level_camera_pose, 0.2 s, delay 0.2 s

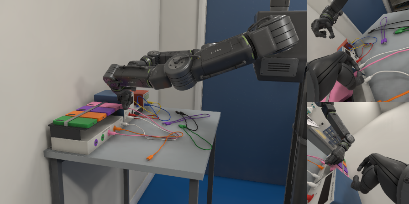R -105 225 1390, -47 77 -43, -38 -62 -69, 7, tips 15 26 90, 15 53 92, 6 36 62, -9 34 55, -18 33 50. L -113 336 1235, 0 99 12, -24 12 -96, 0, tips 16 -31 91, 16 -45 92, 5 -37 54, -8 -36 48, -18 -34 44. Base. Camera 1255, 0 24 97, 100 -1 0
R474556598453577457462438431007t500500500i500500500m500500500r500500500l500500500 L472584559500599512476512404000t500500500i500500500m500500500r500500500l500500500 B500500500

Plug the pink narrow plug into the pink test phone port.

Ri500501500 L470584559500599512476512404000t499495497i501506496m500500499r500499499l500499499
